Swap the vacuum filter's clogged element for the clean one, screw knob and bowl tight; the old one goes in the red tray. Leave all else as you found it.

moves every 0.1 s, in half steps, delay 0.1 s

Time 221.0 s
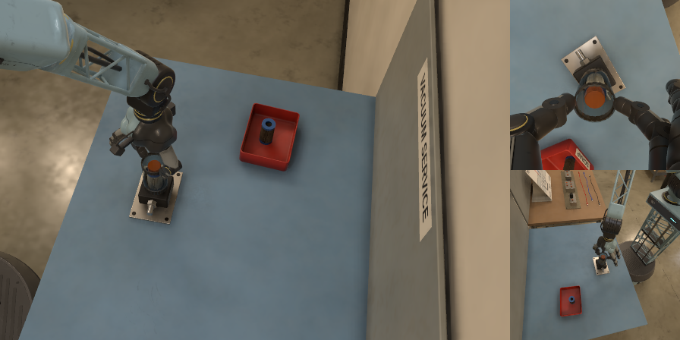C556 R473773436500600500440500580050t500462675i530599675m500535677r470599675e423615381

R500500500500598500500
R500500500500602500500
R500500500500604502500
R500500500500602502500
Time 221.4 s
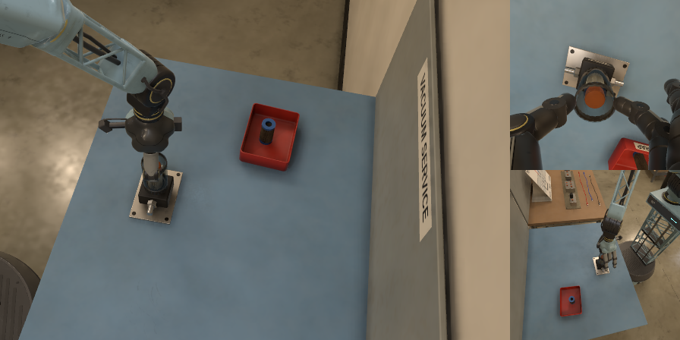C556 R473773436500600500513500599050t500462675i530598675m500536677r470598675e420611392

R500500500500602500500
R500500500498604500500
R500500498498608500500
R500502498500608500500
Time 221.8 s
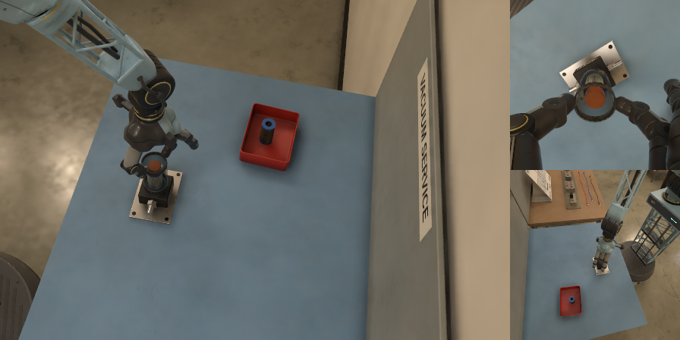C556 R473773436500600500573500568050t500462675i530598675m500536677r470598676e417609401

R500502498500608500500
R500502498500608500500
R500502498498608500500
R498502498500608502500
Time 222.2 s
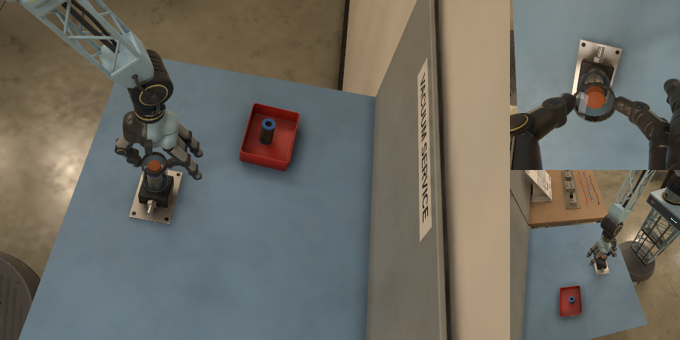C556 R473773436500600500598500481050t500462675i530598675m500536677r470598676e412608416

R498502498500608502500e485504546
R498502498498608500500
R498502498498608500500
R498502500500608500500
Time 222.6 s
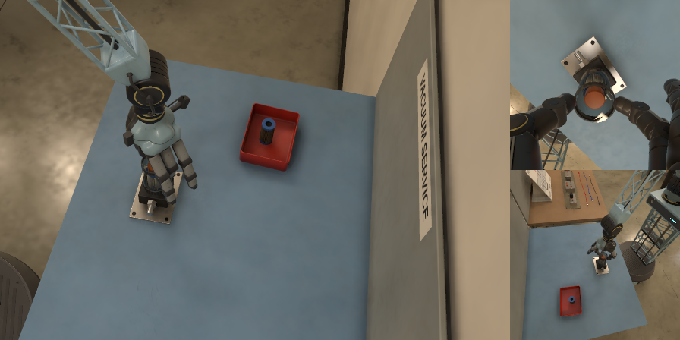C556 R473773436500600500552500415050t500462675i530598675m500536677r470598676e408609427

R498502498500608502500
R498502500500608502500
R498502500500606500500
R498502500500602500500
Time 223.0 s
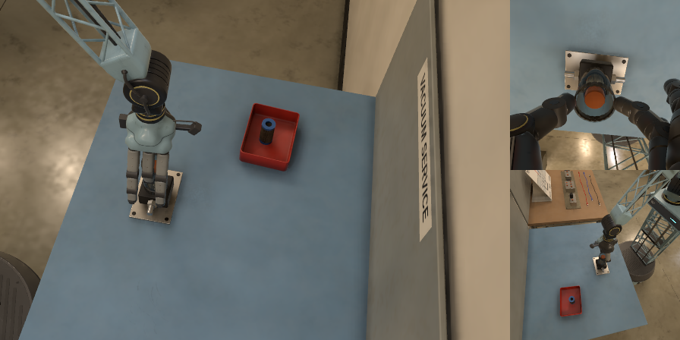C556 R474773436500600500472500404050t500462675i530598675m500535677r470598676e405611438

R498502500500602500500e485516548
R498502500498596500500t500513497m500481495
R498502500498580500500t500499500m500499500
R500502500500554500500m500501500
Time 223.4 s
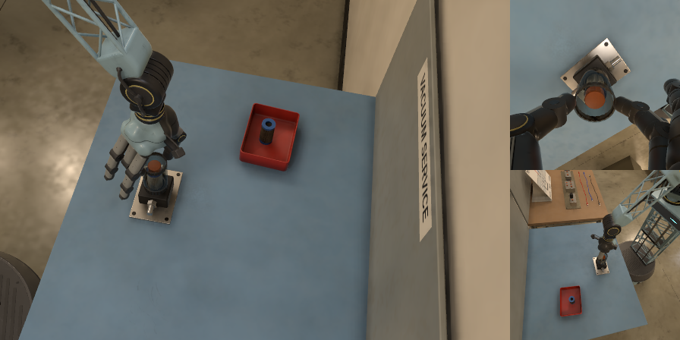C556 R473773436500600500414500449051t500461675i530598675m500536678r470598676e401615449

R500502500500524500500
Rt500499500
Rm500501500
Rt500495500i500502499m500504500r500502499
